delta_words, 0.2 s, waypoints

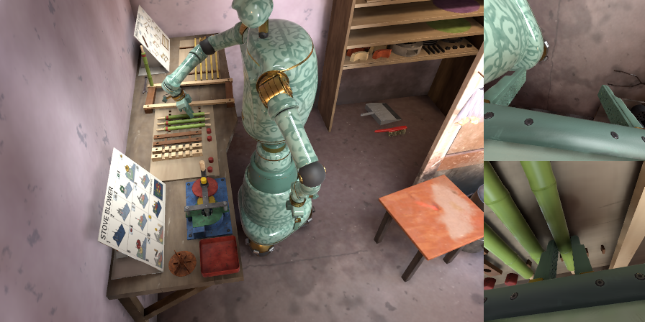R -320 1188 1458, 34 94 4, -11 0 99, 21. L 180 1384 927, -7 100 3, 7 4 -100, 110. Base. Camera 2020, -3 73 68, 100 4 0

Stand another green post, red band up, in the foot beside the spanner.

R left 1 up 24 tipleft 1 close 21 L right 0 B500500500
